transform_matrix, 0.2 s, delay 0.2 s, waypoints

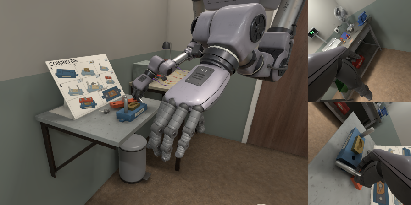R 245 -372 52, 0 -37 -93, 97 23 -9, 10, tips 15 34 124, 22 60 125, 5 60 125, -12 42 56, -28 39 51. L 550 274 233, 0 0 -100, -100 0 0, 96, tips 15 12 123, 26 -105 124, 5 -106 125, -16 -106 122, -40 -102 103. Base. Camera 773 486 417, -56 -75 -36, -81 58 4
right matrix: -0.244 0.970 0.003 0.245 0.901 0.228 -0.370 -0.372 -0.359 -0.088 -0.929 0.052; gripper: 0.010; thumb: 0.015 0.034 0.124; index: 0.022 0.060 0.125; middle: 0.005 0.060 0.125; ring: -0.012 0.042 0.056; little: -0.028 0.039 0.051
left matrix: 0.001 -1.000 0.000 0.550 -1.000 -0.001 0.000 0.274 0.000 0.000 -1.000 0.233; gripper: 0.096; thumb: 0.015 0.012 0.123; index: 0.026 -0.105 0.124; middle: 0.005 -0.106 0.125; ring: -0.016 -0.106 0.122; little: -0.040 -0.102 0.103
base: 0.000 0.000 0.000

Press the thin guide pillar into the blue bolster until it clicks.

right matrix: -0.221 0.975 -0.007 0.241 0.855 0.191 -0.482 -0.366 -0.469 -0.112 -0.876 0.058; gripper: 0.000; thumb: 0.017 0.054 0.117; index: 0.021 0.049 0.121; middle: 0.005 0.052 0.121; ring: -0.011 0.041 0.057; little: -0.027 0.039 0.052
